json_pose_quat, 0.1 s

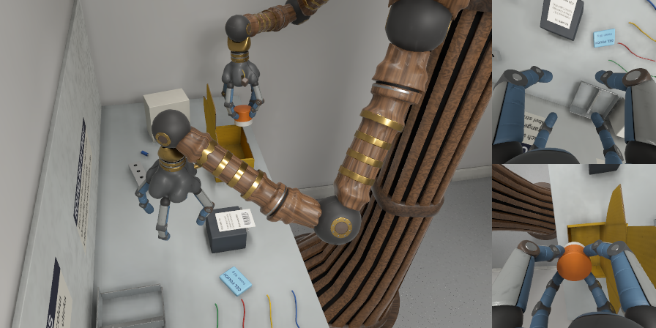R 425 -162 253, -10 17 -98, 79 -59 -18, 58, tips 0 -38 178, 39 0 178, -1 40 178, -39 0 178. L 595 345 266, 4 -5 -100, -98 20 -5, 114, tips 0 67 179, 68 0 179, 0 -67 179, -67 0 179. Base. Camera 448 1104 1100, -3 -76 -65, -100 -1 5
{"right": {"position": [0.425, -0.162, 0.253], "rotation": [0.098, -0.891, -0.443, 0.007], "gripper": 0.058, "thumb": [0.000, -0.038, 0.178], "index": [0.039, 0.000, 0.178], "middle": [-0.001, 0.040, 0.178], "ring": [-0.039, 0.000, 0.178]}, "left": {"position": [0.595, 0.345, 0.266], "rotation": [0.002, 0.631, -0.775, 0.032], "gripper": 0.114, "thumb": [0.000, 0.067, 0.179], "index": [0.068, 0.000, 0.179], "middle": [0.000, -0.067, 0.179], "ring": [-0.067, 0.000, 0.179]}, "base": [0.000, 0.000, 0.000]}

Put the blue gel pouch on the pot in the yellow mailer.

{"right": {"position": [0.445, -0.175, 0.200], "rotation": [0.042, -0.882, -0.468, 0.001], "gripper": 0.043, "thumb": [0.000, -0.011, 0.165], "index": [0.003, -0.001, 0.159], "middle": [0.000, 0.003, 0.159], "ring": [-0.002, 0.001, 0.157]}, "left": {"position": [0.567, 0.351, 0.238], "rotation": [-0.001, 0.644, -0.765, 0.000], "gripper": 0.115, "thumb": [0.000, 0.067, 0.178], "middle": [-0.001, -0.067, 0.179]}}
